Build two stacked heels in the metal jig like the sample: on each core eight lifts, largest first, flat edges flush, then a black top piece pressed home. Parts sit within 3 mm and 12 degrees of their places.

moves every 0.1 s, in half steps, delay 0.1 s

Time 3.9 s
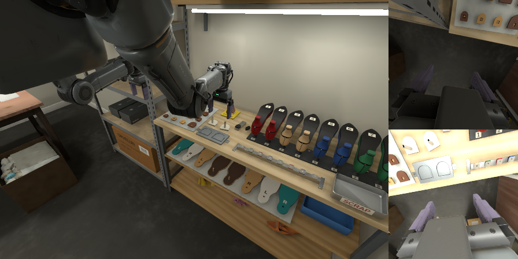C537 R528625445500600500579500439094e496560362 L418622497500600500579500439094e387573412

hold
B500501498
B500502492
B500504484
B499507476
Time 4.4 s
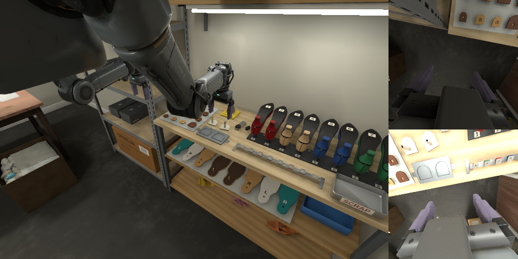C537 R530625444500600500578500438094e495560361 L420622497500600500578500438094e387573413

B499510469
B499512462
B499513455
B499515448
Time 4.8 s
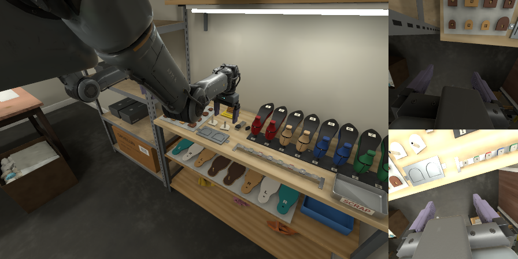C537 R536625435500600500571500430094e493560356 L433622499500600500572500430094e390573418

B499517442
B499518437
B499519433
B499521428
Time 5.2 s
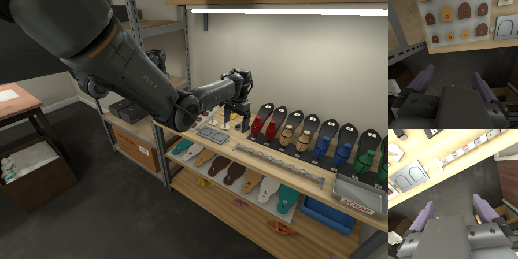C537 R544625417500600500557500418094e489560348 L455622499500600500557500418094e398573427

B499522425
B499523423
B499523421
B500523420
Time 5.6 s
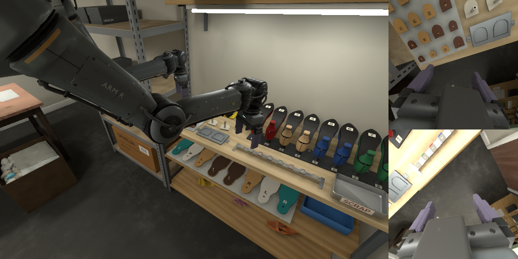C537 R550625392500600500536500407094e480560338 L483622493500600500537500407094e410573436

B500524419
B499524420
B499523421
B499522423
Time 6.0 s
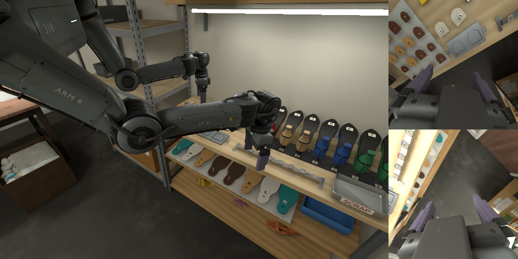C537 R550625365500600500512500401094e469560331 L510622480500600500512500401094e426573443

B499521426
B499520430
B499520433
B499519438
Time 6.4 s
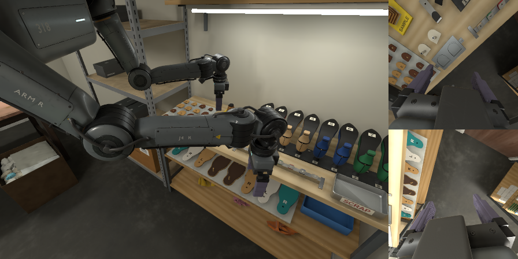C537 R544625341500600500489500401094e457560326 L531622462500600500489500401094e441573445

B499517443
B499514450
B499512456
B498507463
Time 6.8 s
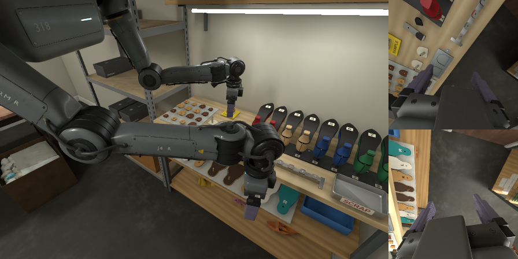C537 R537625325500600500473500404094e447560324 L544622446500600500473500404094e453573445

B497503470
B497500478
B498500485
B500500493
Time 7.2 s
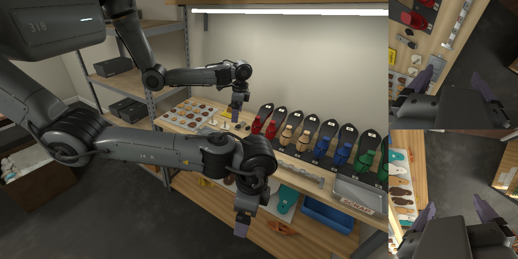C537 R530625315500600500464500407094e441560323 L548622435500600500465500407094e458573442

hold
hold
hold
hold
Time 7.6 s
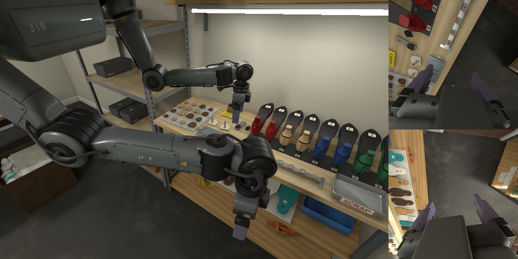C537 R530625314500600500464500407094e440560322 L548622434500600500464500407094e458573441

hold
R500502500 L500502500
R500510500e500510500 L500510500e500510500
R500524500e500526500 L500524500e500526500
R500538500e500538500 L500538500e500538500
R500548500e500540500 L500548500e500542500
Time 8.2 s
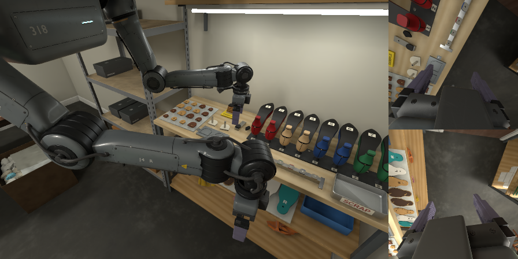C537 R530628314500600500464500407094e440562322 L548625434500600500464500407094e458576441

R500550500e502540500 L500550500e500542500
R500544500e500540500 L500544500e498540500
R500542500e500540500 L500542500e498540500
R500538500e500540500 L500538500e500540500
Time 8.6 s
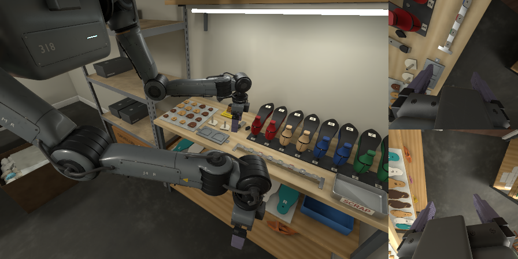C537 R530638314500600500464500407094e440571322 L548635434500600500464500407094e458585441

R500540500e500540500 L498540500e500540500
R500540500e500540500 L500540500e500540500
R500538500e500540500 L500540500e500540500
R500530500e498542500 L500530500e500540500
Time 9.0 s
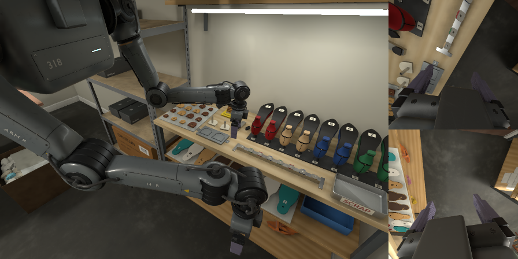C537 R530648314500600500464500407094e440580322 L548645434500600500464500407094e458594441

R500518500e498534500 L500516500e500532502
hold
L502500500
hold
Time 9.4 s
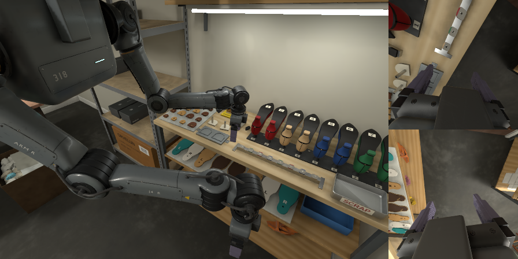C537 R530652314500600500464500407094e440587322 L548649434500600500464500407094e458601441

hold
hold
E507499
E529497
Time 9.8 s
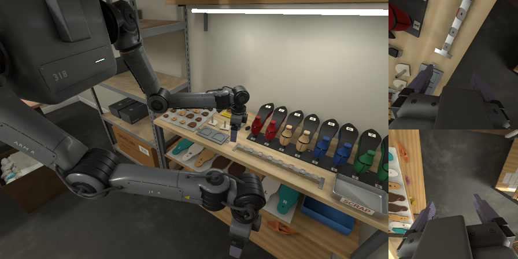C537 R530652314500600500464500407094e440587322 L548649434500600500464500407094e458600441

E560494
E593490
E619487
E634485
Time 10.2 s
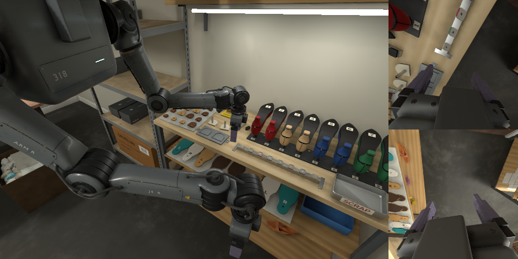C537 R530652314500600500464500407094e440587322 L548649434500600500464500407094e458600441

E635485
E623487
E598490
E563494
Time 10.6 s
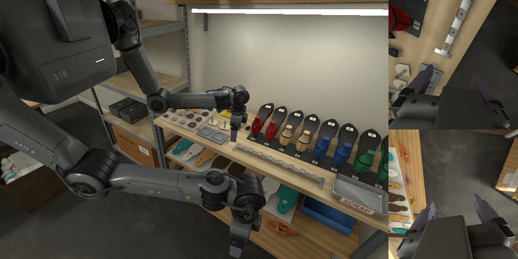C537 R530652314500600500464500407094e440587322 L548649434500600500464500407094e458600441

hold
hold
hold
hold
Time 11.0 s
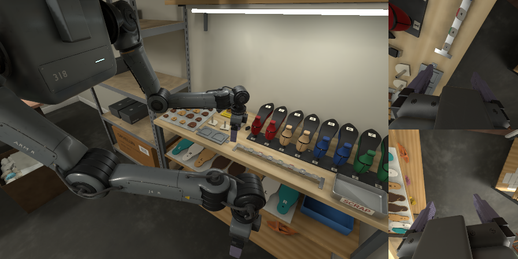C537 R530652314500600500464500407094e440587322 L548649434500600500464500407094e458600441

hold
hold
L499504517500486500460
L495506534500470500460
L495506542500464500460
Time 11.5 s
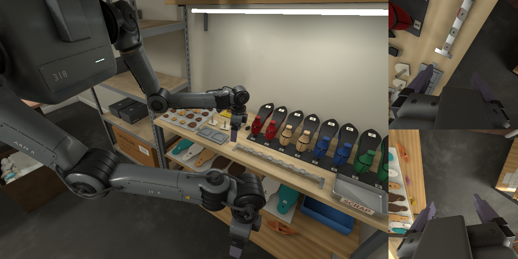C537 R530652314500600500464500407094e440587322 L548649435500600500468500405094e458600441

L496506541500464500460
L498508540500466500463
L496508541500466500500
L495506539500464500500
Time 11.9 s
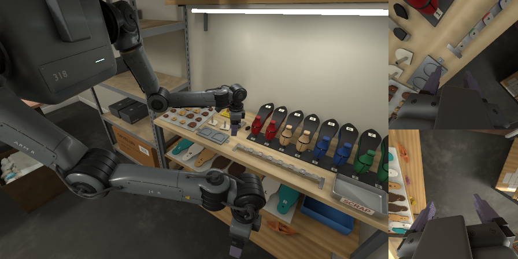C537 R530652314500600500464500407094e440587322 L547651445500600500495500400054e457601443

L495506539500464500500
L495508539500466500500
L496508541501466501500
L496508541501464501500
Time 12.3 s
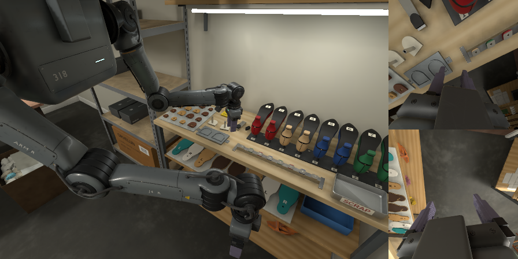C537 R530652314500600500464500407094e440587322 L546652454500600499522499402040e457601445

L498506540500464500500
L495506539500466500500
L495506539501466499500
L496508541501466499500
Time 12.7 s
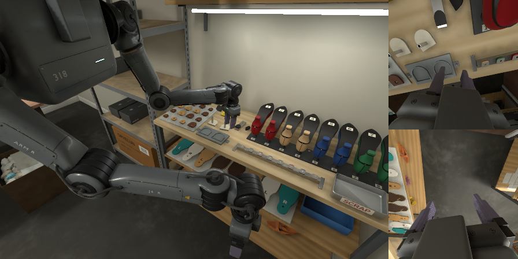C537 R530652314500600500464500407094e440587322 L545654463500600500548500412040e458600447

L496508541500464500500
L498506540500464500500
L498506540500466500500
L496506541500466500500
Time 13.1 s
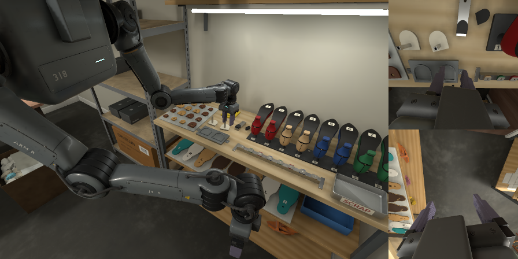C537 R530652314500600500464500407094e440587322 L544656472500600500570500429040e459600449

L495506539500466500500
L496506538500464500500
L496508538500466500500
L496506538501478501500
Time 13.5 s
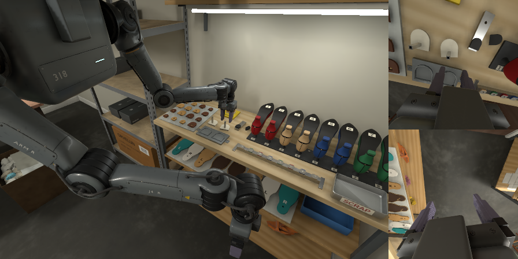C537 R530652314500600500464500407094e440587322 L544657481500600499587500450040e462599450

L497506532501488501500
L499508520
L498510504
hold
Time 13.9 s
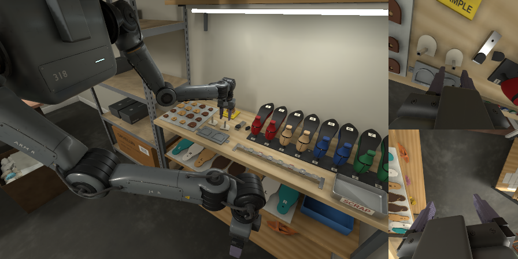C537 R530652314500600500464500407094e440587322 L543659487500600500592500461040e464598452

hold
hold
hold
hold
L501524501
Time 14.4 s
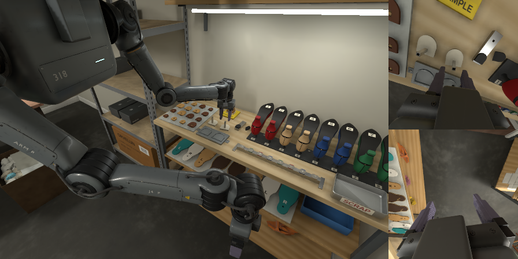C537 R530652314500600500464500407094e440587322 L543659487500600500592500461040e464598451

L503546503
L503550500
L501542501
L501526501
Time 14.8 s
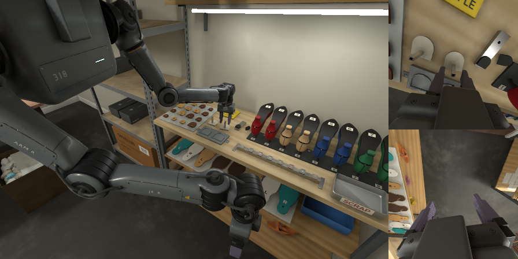C537 R530652314500600500464500407094e440587322 L543667487499600500592500461040e466597449

hold
hold
hold
L499500499499500499460
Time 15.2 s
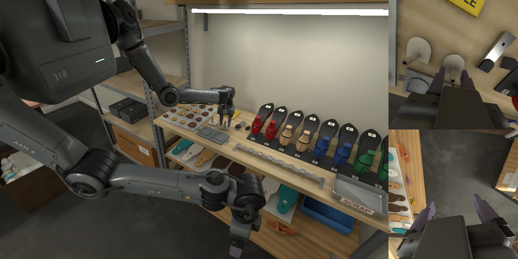C537 R530652314500600500464500407094e440587322 L544670488500600500592500460040e467597448

hold
hold
hold
hold
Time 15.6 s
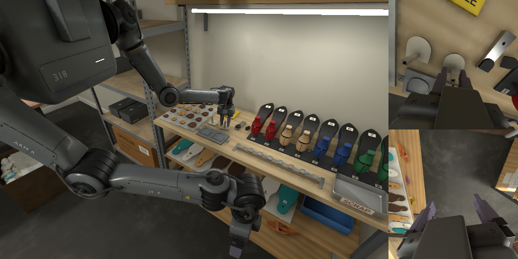C537 R530652314500600500464500407094e440587322 L543670487500600499592499460024e467597448

hold
hold
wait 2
L500490500
L499480499
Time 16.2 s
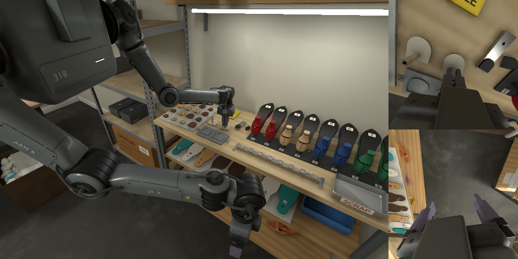C537 R530652314500600500464500407094e440587322 L543670487500600499592500460010e467597448

L493474490501504501500
L485472471500508500500
L470480446500514500500
L459490424500522500500
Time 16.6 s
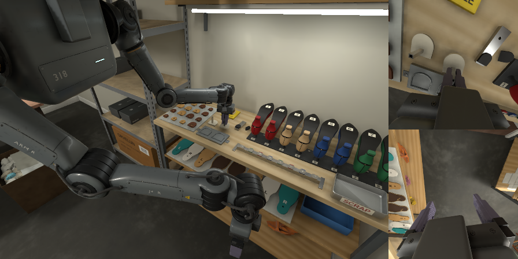C537 R530652314500600500464500407094e440587322 L542665485500600500591500458010e463598448

L455498417500524500500
L458500423499522501500
L466500441499516501500
L478500461500510500500
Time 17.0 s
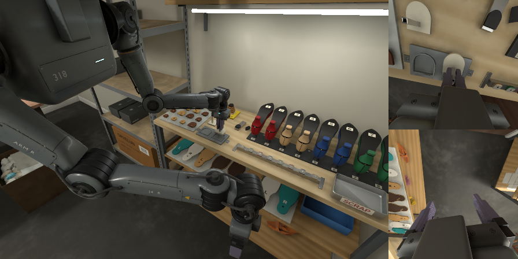C537 R530652314500600500464500407094e440587322 L532664467500600500582500443010e448603445

L491504481
L497506494
hold
hold
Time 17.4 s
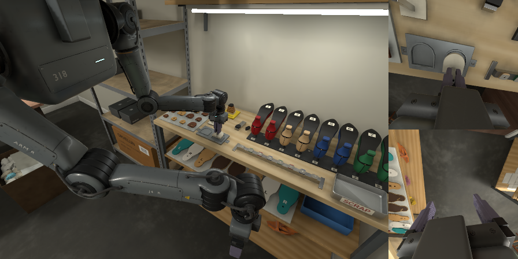C537 R530652314500600500464500407094e440587322 L529664462500600500580500440010e444603443

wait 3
L503504500
L506510500
L504512499
L501512499
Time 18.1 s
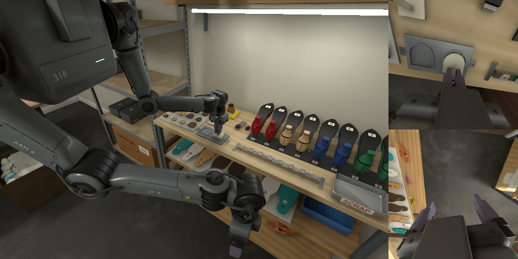C537 R530652314500600500464500407094e440587322 L530665462500600500580500440010e445603443

L500510500
L500508500
hold
hold
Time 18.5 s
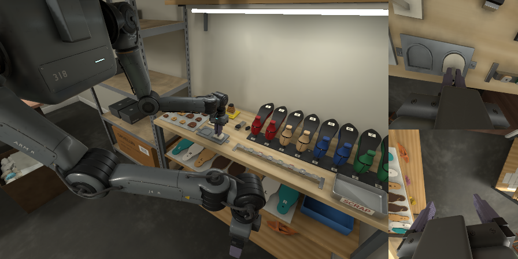C537 R530652314500600500464500407094e440587322 L530667462500600500580500440010e446603441

hold
L500506500500500500531
hold
hold
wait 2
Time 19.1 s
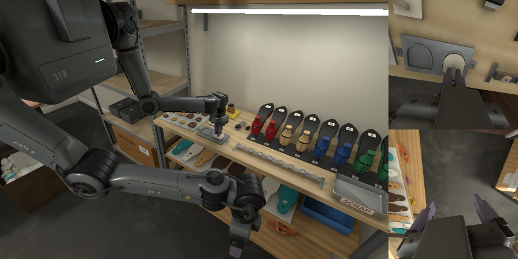C537 R530652314500600500464500407094e440587322 L530667462500600500580500440010e446603442

hold
L500498500
hold
hold
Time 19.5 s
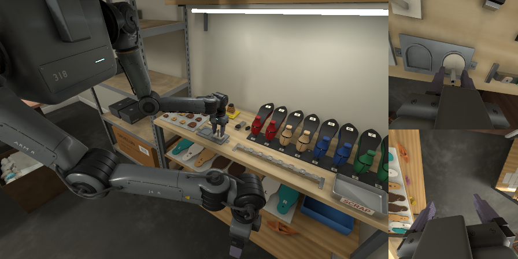C537 R530652314500600500464500407094e440587322 L530668462500600500580500440041e446603441

hold
L500488500
L500476500
L500462503
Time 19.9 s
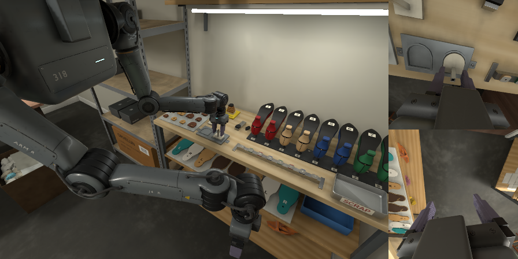C537 R530652314500600500464500407094e440587322 L530666462500600500580500440041e446603442

L498452510
L497464527500498500500
L497482548500496500500
L496494571500494500500
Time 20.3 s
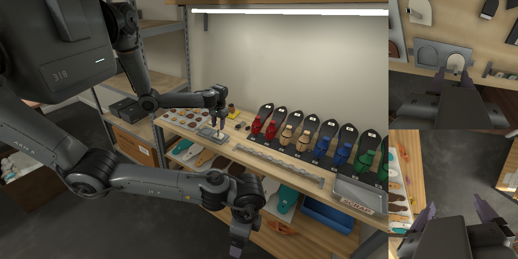C537 R530652314500600500464500407094e440587322 L530658466500600500580500440041e444603447

L495500588500492500500
L492502593500492500500
L491504592500494500500
L493504582500494500500
